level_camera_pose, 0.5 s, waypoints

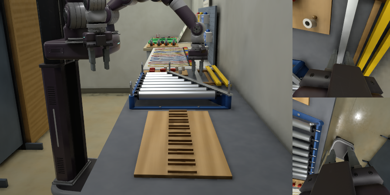R -174 178 1024, 0 100 0, -90 0 -44, 40. L 253 300 1437, 0 100 0, 100 0 -8, 26. Base. Camera 325, -1 28 96, 100 3 0
R457545506500600500410500456040 L563575609500600500600500492026 B500500500

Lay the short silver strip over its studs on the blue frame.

L563575609500600500600500492000
